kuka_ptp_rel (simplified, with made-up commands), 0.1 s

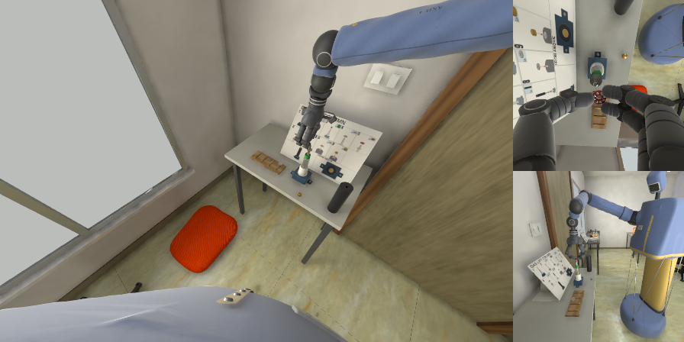R joints 114 18 -115 97 -70 20 11, 777 -11 234, 0 -1 -100, -92 39 0, 10, tips 0 -18 159, 15 14 160, -15 15 160. Torso joints 663. Base. Camera 133 20 717, 64 20 -74, 30 -95 0

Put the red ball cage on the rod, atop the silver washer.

PTP_REL {A1 0.07, A2 0.27, A3 -0.01, A4 0.21, A5 -0.04, A6 -0.03, A7 -0.08}
GRIP(0.0)
